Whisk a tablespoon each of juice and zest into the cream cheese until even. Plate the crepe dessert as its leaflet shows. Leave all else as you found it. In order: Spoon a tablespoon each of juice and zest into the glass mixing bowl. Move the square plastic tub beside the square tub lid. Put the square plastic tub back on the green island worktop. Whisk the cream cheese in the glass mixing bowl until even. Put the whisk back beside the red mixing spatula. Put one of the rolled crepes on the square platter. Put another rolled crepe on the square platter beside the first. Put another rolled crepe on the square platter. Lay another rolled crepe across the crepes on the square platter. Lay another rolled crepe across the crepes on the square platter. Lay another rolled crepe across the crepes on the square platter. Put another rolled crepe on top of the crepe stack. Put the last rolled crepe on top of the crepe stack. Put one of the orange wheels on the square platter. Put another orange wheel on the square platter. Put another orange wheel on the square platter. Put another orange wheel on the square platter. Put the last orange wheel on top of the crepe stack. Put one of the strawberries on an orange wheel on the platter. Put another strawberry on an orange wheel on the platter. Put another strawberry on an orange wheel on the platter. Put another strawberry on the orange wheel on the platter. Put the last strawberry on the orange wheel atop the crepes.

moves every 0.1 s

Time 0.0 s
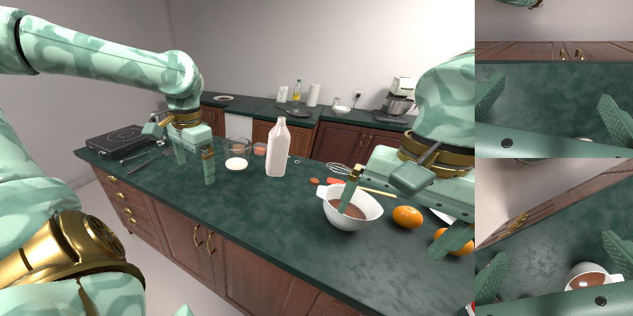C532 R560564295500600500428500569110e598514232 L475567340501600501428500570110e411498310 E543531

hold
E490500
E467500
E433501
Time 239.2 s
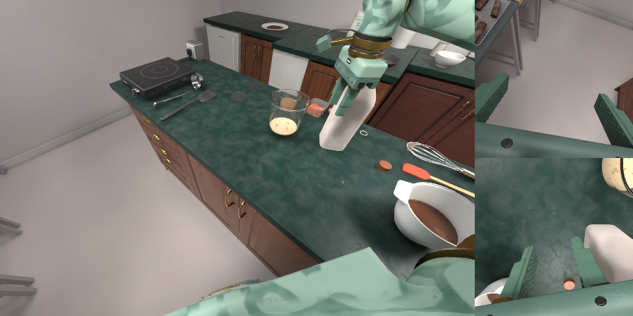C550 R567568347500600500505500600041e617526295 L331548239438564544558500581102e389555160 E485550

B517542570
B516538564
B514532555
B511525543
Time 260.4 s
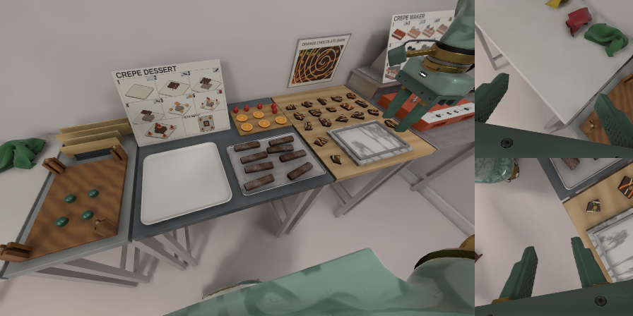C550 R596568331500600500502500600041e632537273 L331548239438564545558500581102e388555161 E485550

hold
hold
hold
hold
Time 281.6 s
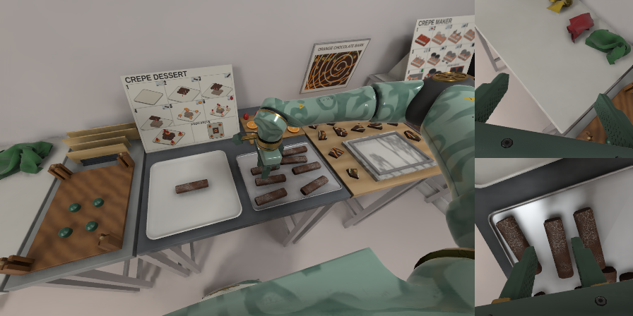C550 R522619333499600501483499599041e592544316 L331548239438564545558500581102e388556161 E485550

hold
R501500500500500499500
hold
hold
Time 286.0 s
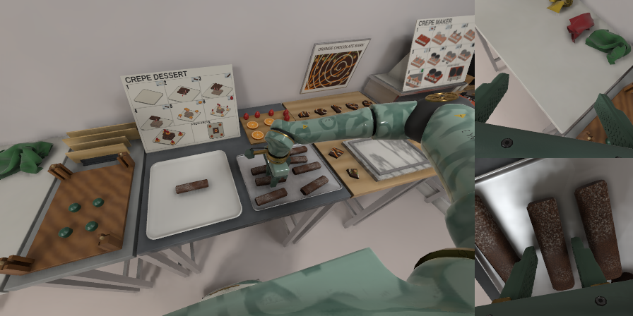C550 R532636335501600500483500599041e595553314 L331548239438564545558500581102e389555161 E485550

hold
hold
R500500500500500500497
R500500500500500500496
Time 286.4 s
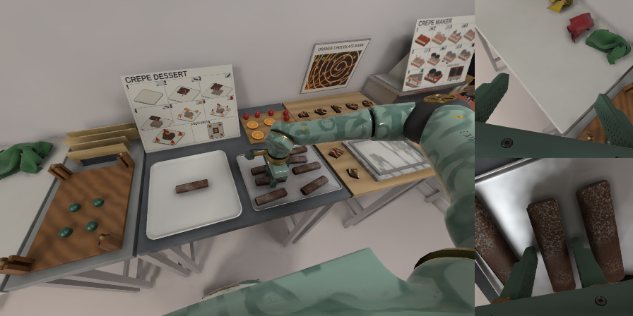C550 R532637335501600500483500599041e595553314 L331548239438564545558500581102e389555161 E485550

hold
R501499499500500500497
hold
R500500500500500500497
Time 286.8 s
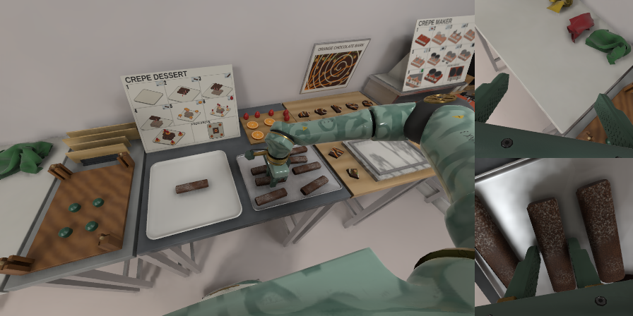C550 R532637335501600500483500599034e595553314 L331548239438564545558500581102e389555161 E485550

hold
R500500500500500500497
hold
hold
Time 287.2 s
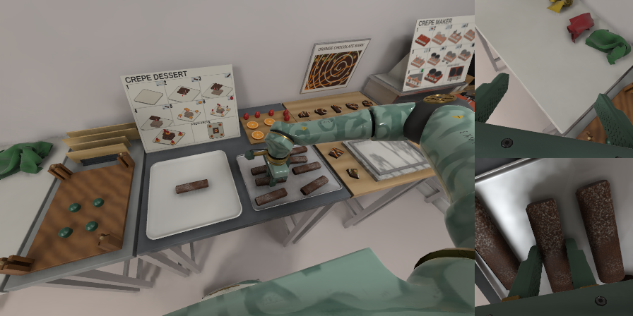C550 R532637335501600500483500599029e595553314 L331548239438564545558500581102e389555161 E485550

R500498500
R500490500500500500497
R500481500500500500496
R499476500500499500509
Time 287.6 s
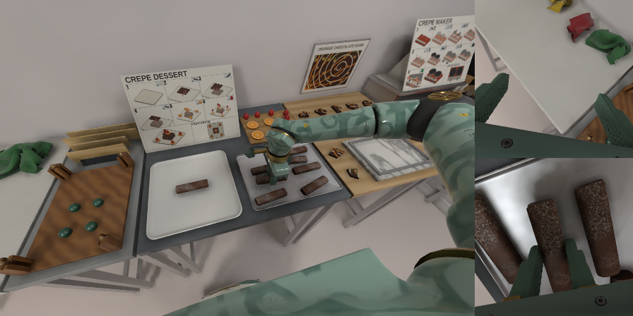C550 R532634335501600500483500599028e596551314 L331548239438564545558500581102e389555160 E485550

R500477499
R500485500500500500500
R500494500
hold
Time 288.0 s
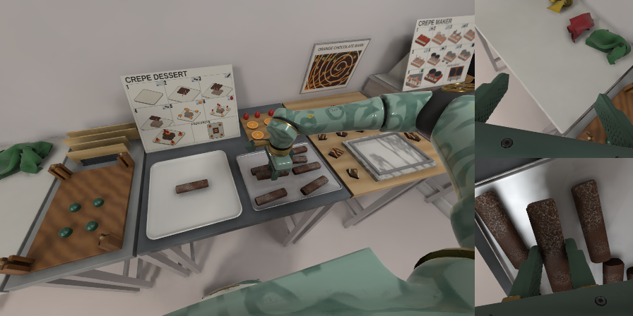C550 R532627335501600500483500599028e597548314 L331548239438564545558500581102e389555161 E485550

hold
hold
hold
hold
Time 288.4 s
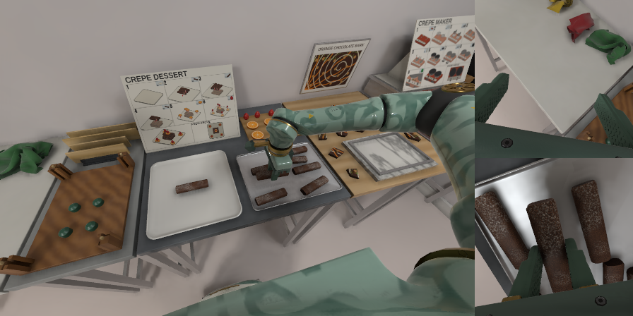C550 R532627335501600500483500598028e597548314 L331548239438564545558500581102e389555161 E485550

hold
hold
hold
hold
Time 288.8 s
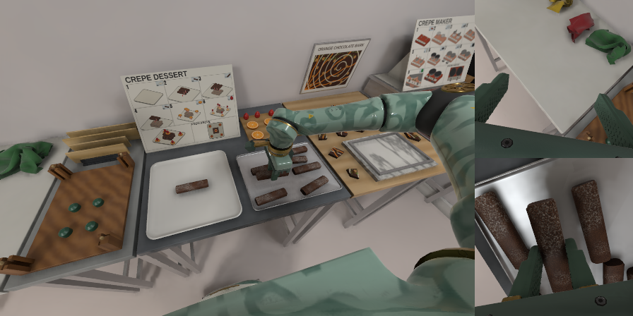C550 R532627335501600500483500598028e597548314 L331548239438564545558500581102e389555161 E485550

hold
hold
hold
R487499501
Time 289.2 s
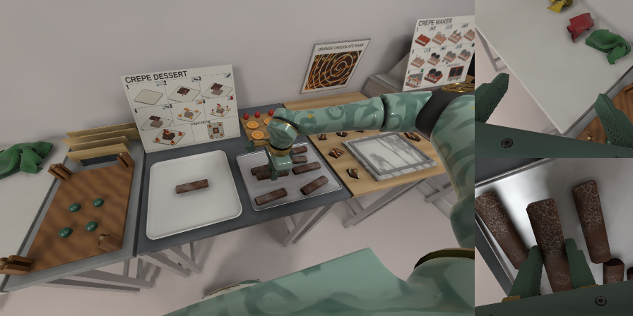C550 R532627335501600500483500598028e597548314 L331548239438564545558500581102e389555161 E485550

R471499502500499500500
R453499503500498500500
R442499503
R434499503500498501500
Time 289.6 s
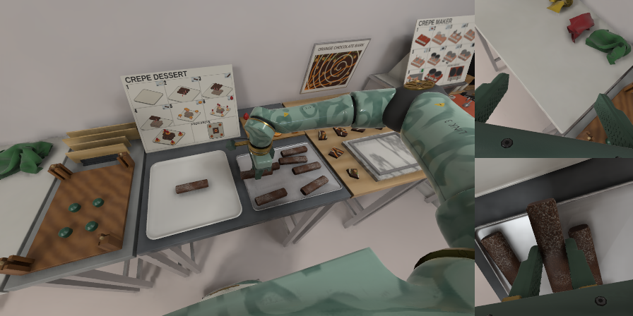C550 R515627336501600500481500598028e581549320 L331548239438564544558500581102e389555161 E485550

R433498503500498501500
R433498503501498501500
R434498504501498501500
R433498504501497501500
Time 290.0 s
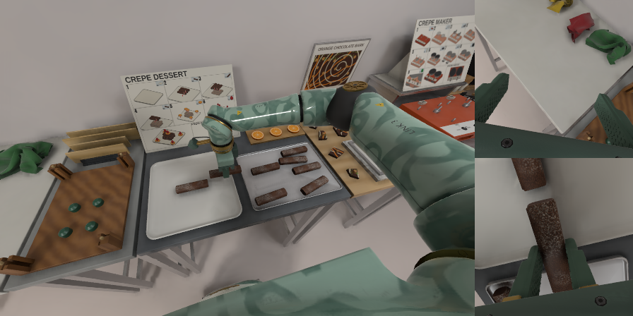C550 R487626338501600499478501598028e555551323 L331548239438564544558500581102e389555161 E485550

R434499504
R440502503501498501500
R448506502
R466515502
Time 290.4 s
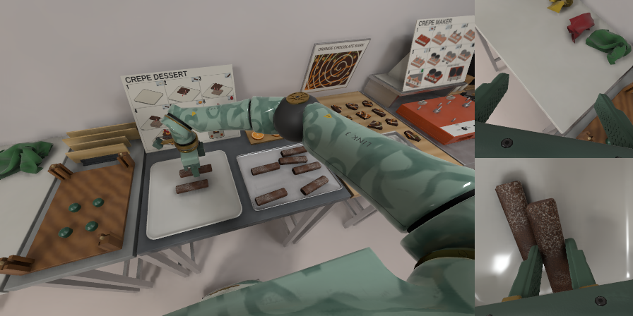C550 R462627339500600499475501597028e528554316 L331548239438564544558500581102e389555161 E485550

R485522502
R497522502
R500516501
R501508500
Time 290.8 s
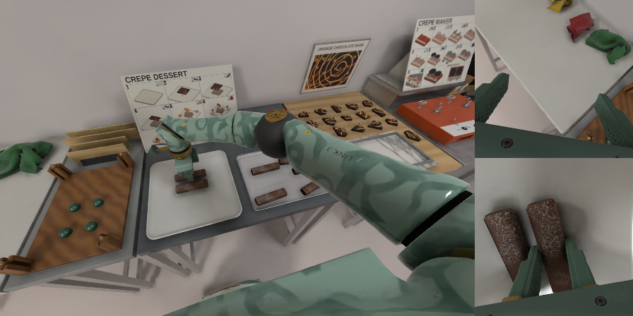C550 R458635339500600500475500597028e522559312 L331548239438564545558500581102e389555160 E485550

R501503500500500500510
R501500501500500500504
hold
hold
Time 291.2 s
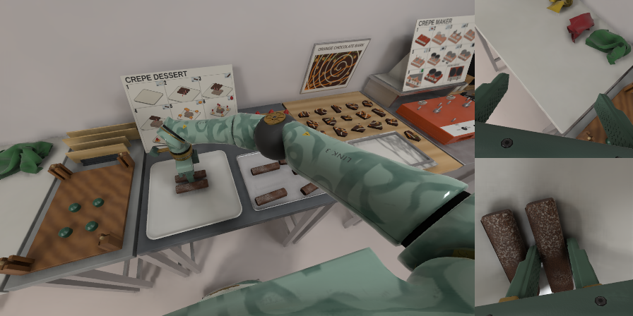C550 R458636340500600500475500597032e521560312 L331548239438564545558500581102e389555161 E485550

hold
hold
hold
hold
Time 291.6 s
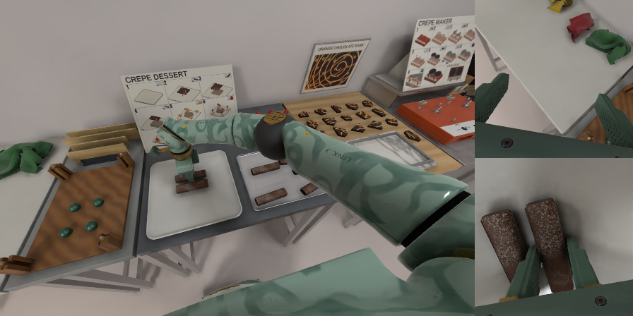C550 R458636340500600500475500597032e522560312 L331548239438564545558500581102e389555161 E485550

hold
hold
R501486500
R506473500500500500503
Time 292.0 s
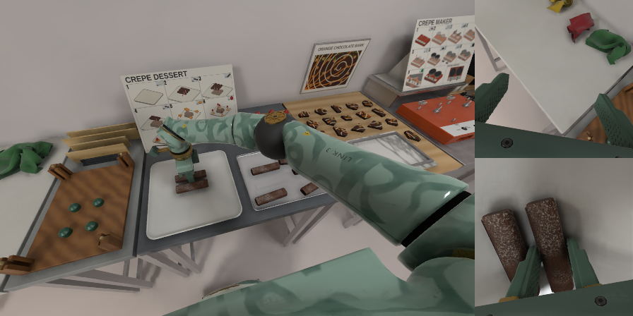C550 R458634340500600500475500597032e522559312 L331548239438564545558500581102e389555161 E485550

R528472503
R553482505500499500500
R567487507e571489524
R571488506499499500504
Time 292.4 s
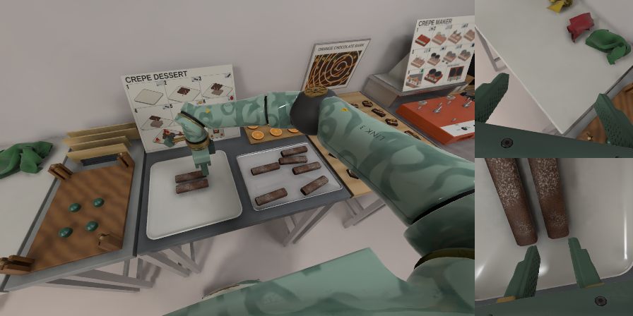C550 R476625342499600501474499597035e544552322 L331548239438564545558500581102e389556160 E485550

R569489506
R570489506499499499500
R569490506
R568490506499499499503
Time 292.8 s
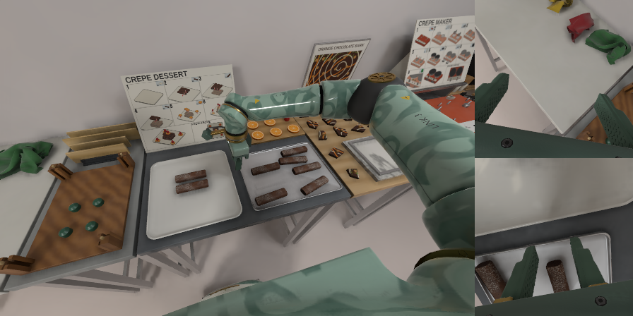C550 R504621344499600501473499596039e571547323 L331548239438564545558500581102e389556161 E485550

R556491506
R542494504
R523497502
hold
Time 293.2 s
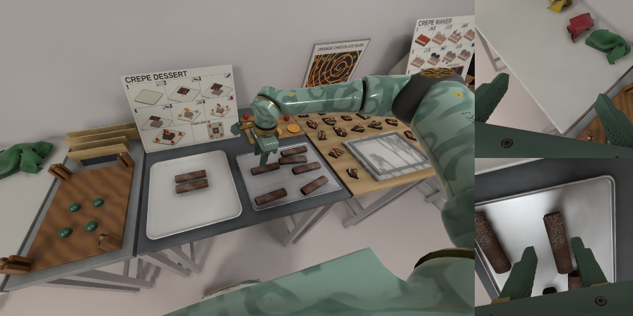C550 R521618346500600500473500596042e587544319 L331548239438564545558500581102e389556161 E485550

hold
hold
hold
hold
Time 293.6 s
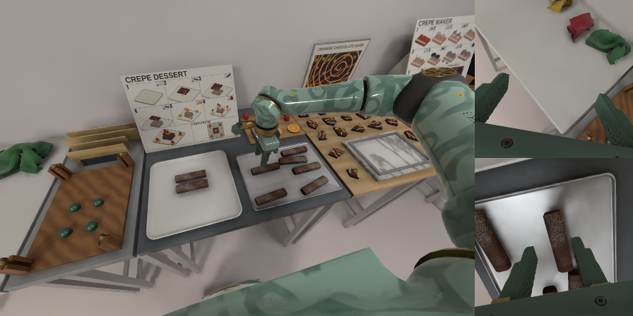C550 R522618346500600500473500596042e587544319 L331548239438564545558500581102e389555161 E485550

hold
hold
hold
hold
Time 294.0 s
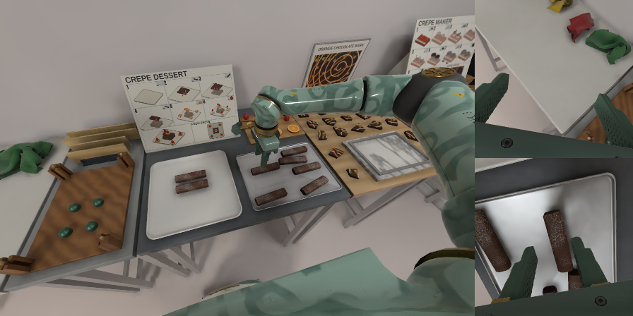C550 R522618346500600500473500596042e587544319 L331548239438564545558500581102e389555161 E485550

hold
hold
hold
hold
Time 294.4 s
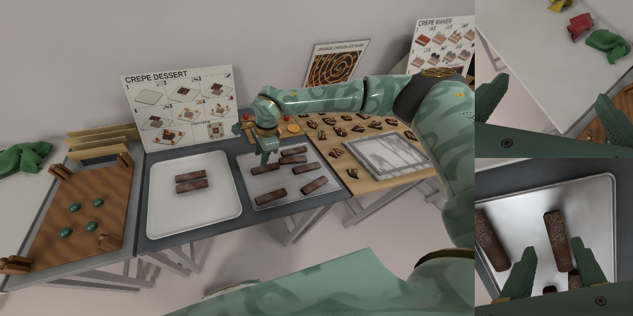C550 R522618346500600500473500596042e587544319 L331548239438564545558500581102e389555161 E485550

hold
hold
hold
hold
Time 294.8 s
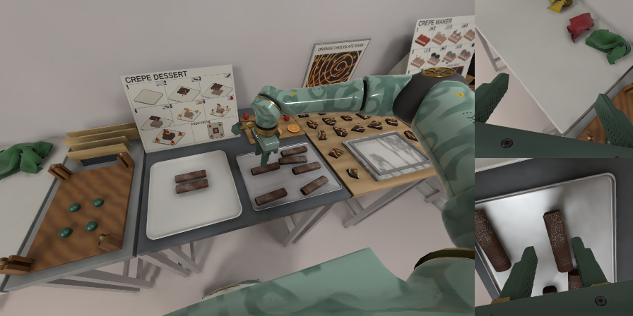C550 R522618346500600500473500596042e587544319 L331548239438564545558500581102e389555161 E485550

hold
hold
hold
hold
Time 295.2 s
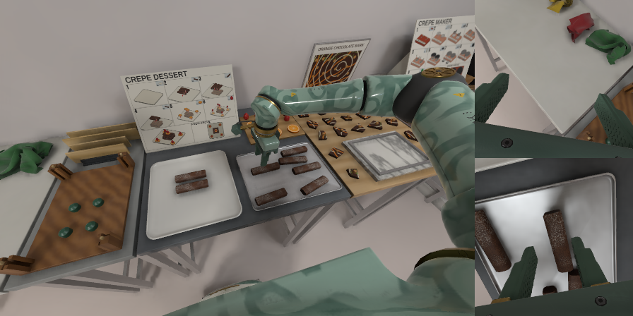C550 R522618346500600500473500596042e587544319 L331548239438564545558500581102e389555161 E485550

hold
hold
hold
hold
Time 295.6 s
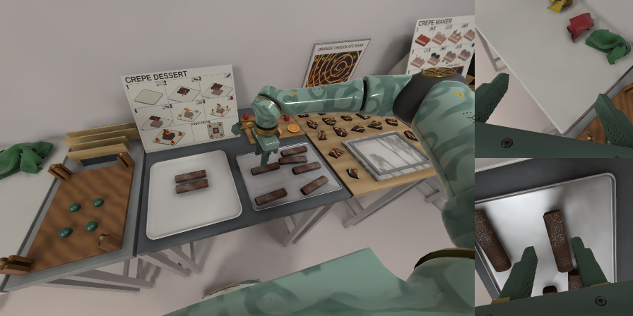C550 R522618346500600500473500596042e587544319 L331548239438564545558500581102e389555161 E485550

hold
hold
hold
hold
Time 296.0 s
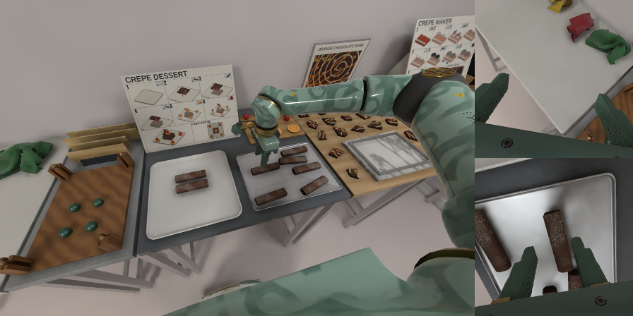C550 R522618346500600500473500596042e587544319 L331548239438564545558500581102e389555161 E485550

hold
hold
hold
hold
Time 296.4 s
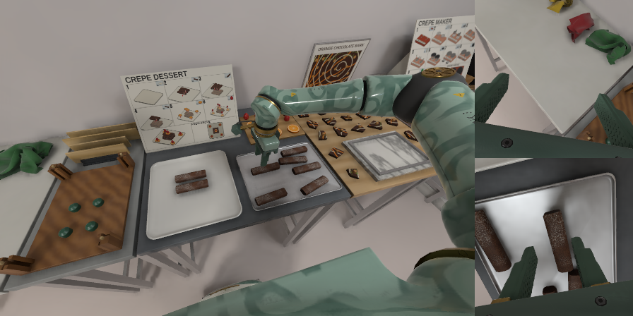C550 R522618346500600500473500596042e587544319 L331548239438564545558500581102e389555161 E485550

hold
hold
hold
R506508502
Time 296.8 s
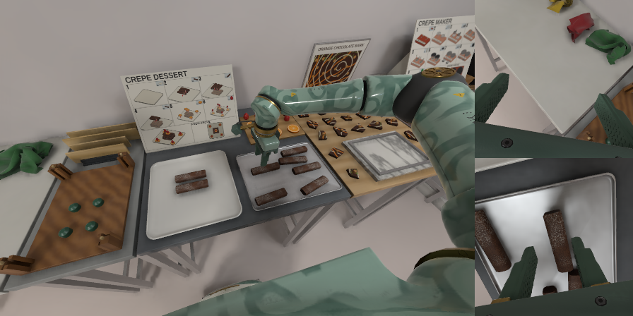C550 R522618346500600500473500596042e587544319 L331548239438564545558500581102e389555161 E485550

R512517504
R516525506
R516528507500499501500
R510527504
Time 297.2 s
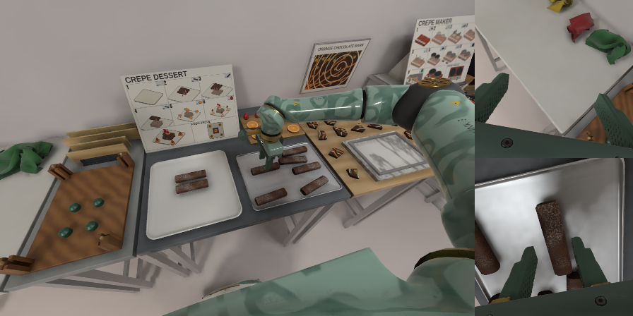C550 R527627348500600500472500596042e589548317 L331548239438564545558500581102e389556161 E485550

R504524501
R501519500
R500514499
R500508499
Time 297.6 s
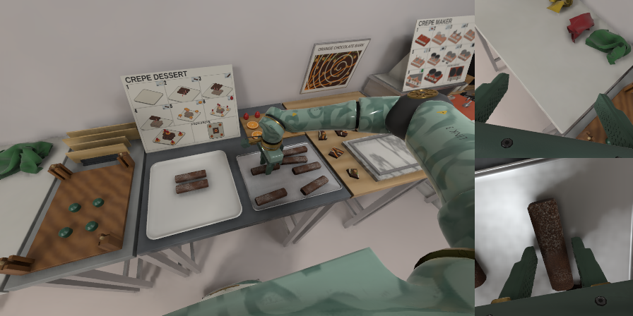C550 R528636348499600500472500596042e588553317 L331548239438564545558500581102e389555161 E485550

hold
hold
R500499500500500500497
R500499500500500500496
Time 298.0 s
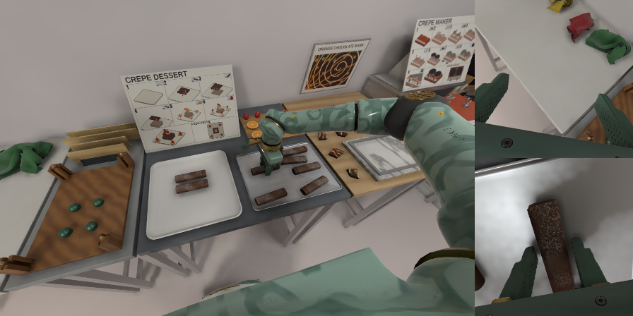C550 R528637348499600500472500596039e588553317 L331548239438564545558500581102e389556161 E485550

hold
R500500500500500500497
hold
R500500500500500500497
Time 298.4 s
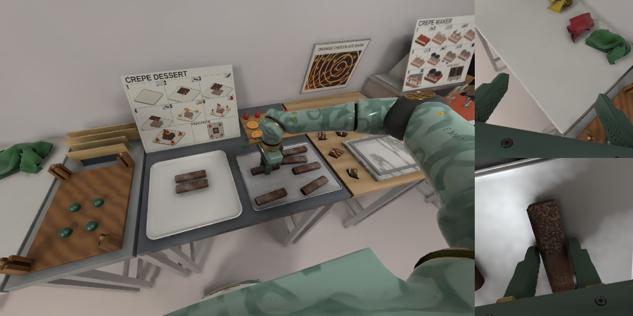C550 R528637348499600500472500596035e588553317 L331548239438564545558500581102e389556161 E485550

hold
R501499500500500500497
hold
R500499499500500500497
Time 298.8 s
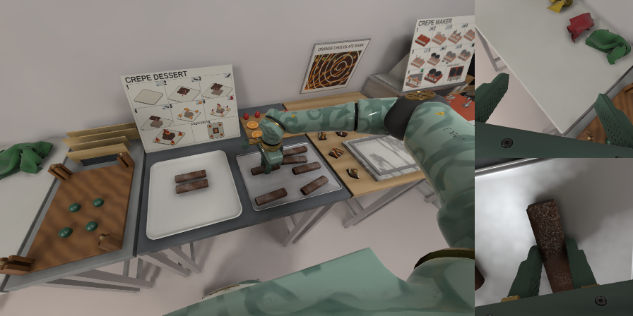C550 R528637348500600500472500596029e588553317 L331548239438564545558500581102e389555161 E485550

hold
R500500500
R500498500
R500490500
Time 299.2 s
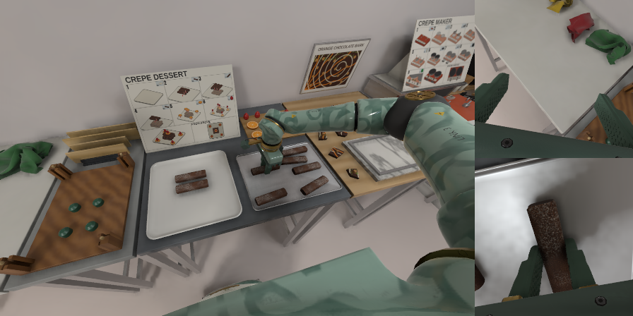C550 R528636348500600500472500596028e588553317 L331548239438564545558500581102e389555161 E485550

R500481500500500500496
R500476500500500500509
R500477499
R501485500
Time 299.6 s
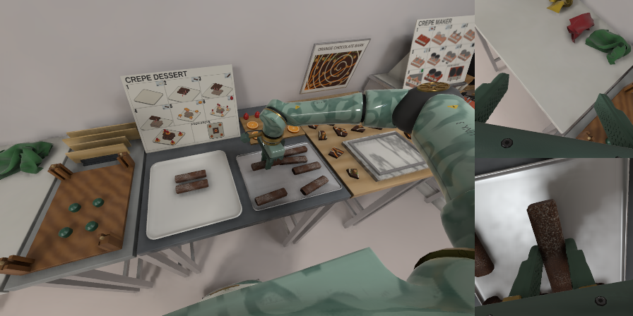C550 R528628348499600500472500596028e590549317 L331548239438564545558500581102e389556161 E485550

hold
hold
R500500499
hold
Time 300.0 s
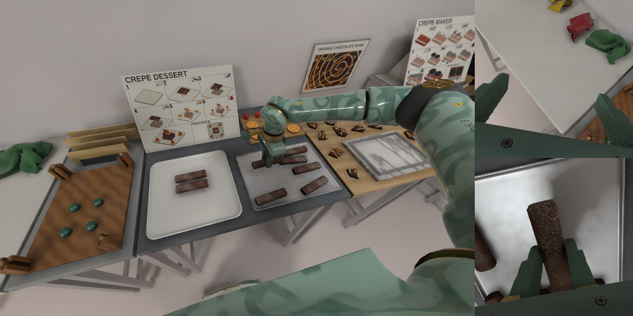C550 R528627348500600500472500596028e590548317 L331548239438564545558500581102e389556160 E485550

hold
hold
hold
hold
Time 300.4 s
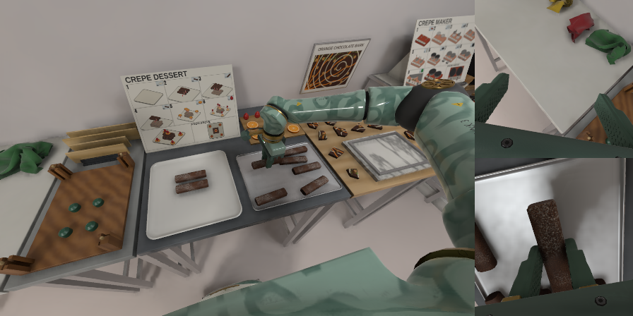C550 R528627348500600500472500596028e590548317 L331548239438564545558500581102e389555161 E485550

hold
hold
hold
hold
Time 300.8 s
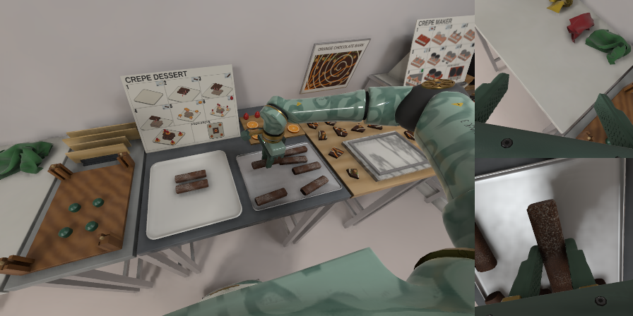C550 R528627348500600500472500596028e590548317 L331548239438564545558500581102e389555161 E485550

hold
hold
hold
R488499495
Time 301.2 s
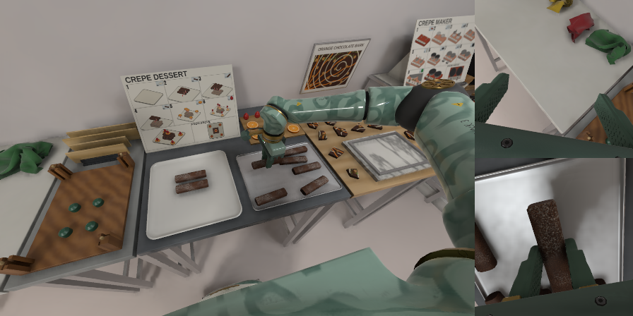C550 R528627348500600500472500596028e590548317 L331548239438564545558500581102e389555161 E485550

R475499488501501500500
R459499480501501499500
R449499475
R443499473500501500500
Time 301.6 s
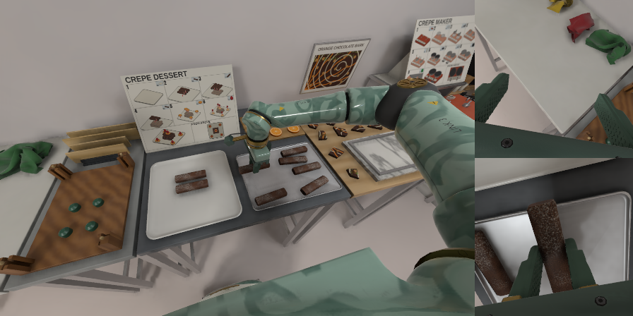C550 R513626341501600501473500596028e579549321 L331548239438564545558500581102e389555161 E485550

R441499471
R441499472
R441499472500501500500
R442499472
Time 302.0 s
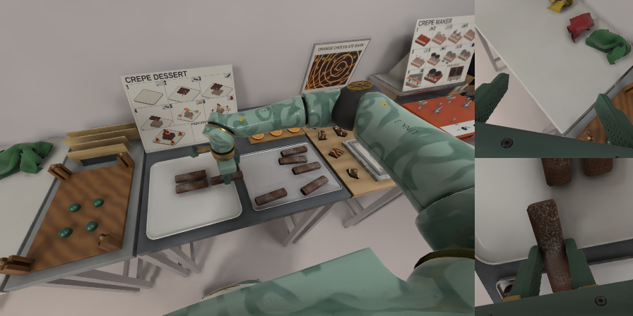C550 R488626330501600500474500597028e558551323 L331548239438564544558500581102e389555161 E485550

R443499472
R447503474
R456508479501501501500
R474516487
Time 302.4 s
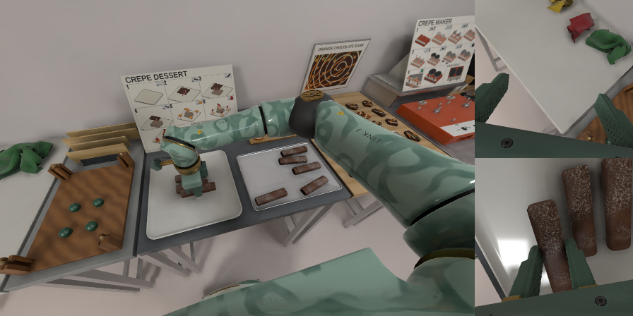C550 R467628320501600500475500597028e537554319 L331548239438564544558500581102e389555161 E485550

R489522494
R498521499
R500515500
R500507500e501508498
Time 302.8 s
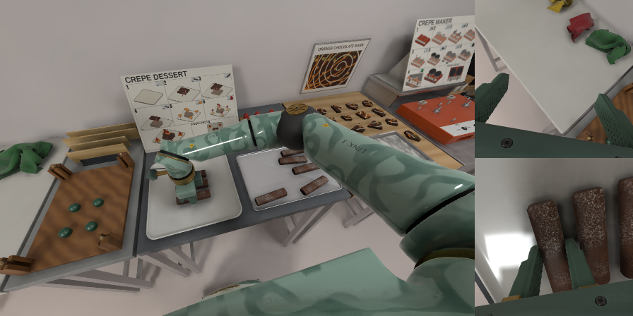C550 R463636318500600500476500597028e533559317 L331548239438564545558500581102e389555160 E485550

R501503500500500500510
R501502500500500500504
hold
hold
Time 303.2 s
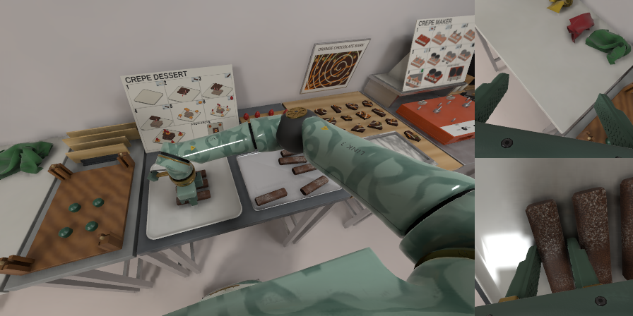C550 R463637318500600501476499597032e533561317 L331548239438564545558500581102e389556161 E485550

hold
hold
hold
hold
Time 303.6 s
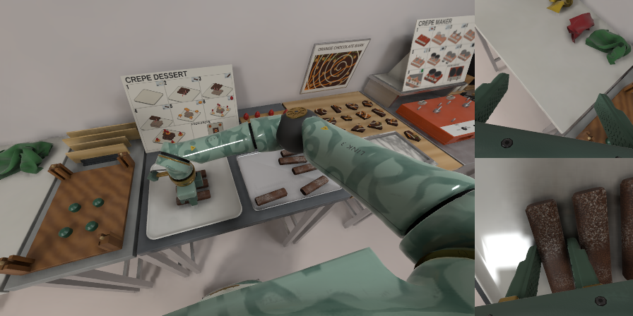C550 R463637318500600501476499597032e533561317 L331548239438564545558500581102e389556161 E485550

hold
hold
hold
hold
